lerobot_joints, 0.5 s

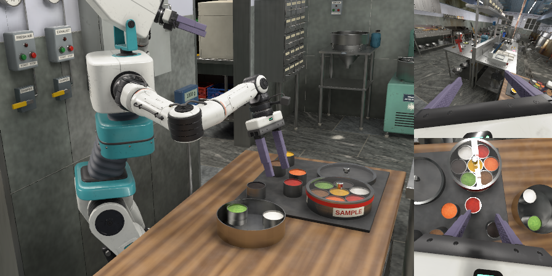R joints 71 75 -64 112 -111 100 90, 444 -451 99, 17 -28 -95, -84 -54 0, 72. L joints 82 65 -15 134 -94 91 58, 415 231 454, 87 -34 -35, -26 -93 27, 128. Torso joints 347. Base. Camera -122 -1672 637, 26 91 -31, 96 -28 -3
{"right_j1.pos": 70.8, "right_j2.pos": 74.8, "right_j3.pos": -63.7, "right_j4.pos": 111.6, "right_j5.pos": -111.1, "right_j6.pos": 99.6, "right_j7.pos": 89.9, "right_grip.pos": 56, "left_j1.pos": 81.8, "left_j2.pos": 65.4, "left_j3.pos": -14.9, "left_j4.pos": 134.0, "left_j5.pos": -94.2, "left_j6.pos": 91.2, "left_j7.pos": 58.4, "left_grip.pos": 100, "t1.pos": 346.8, "forward.pos": 0.0, "left.pos": 0.0, "turn_left.pos": 0.0}

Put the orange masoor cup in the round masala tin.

{"right_j1.pos": 75.5, "right_j2.pos": 55.9, "right_j3.pos": -68.0, "right_j4.pos": 95.7, "right_j5.pos": -117.6, "right_j6.pos": 100.3, "right_j7.pos": 87.5, "right_grip.pos": 56, "left_j1.pos": 82.1, "left_j2.pos": 65.2, "left_j3.pos": -15.1, "left_j4.pos": 134.0, "left_j5.pos": -94.2, "left_j6.pos": 91.4, "left_j7.pos": 58.4, "left_grip.pos": 100, "t1.pos": 346.2, "forward.pos": 0.0, "left.pos": 0.0, "turn_left.pos": 0.0}
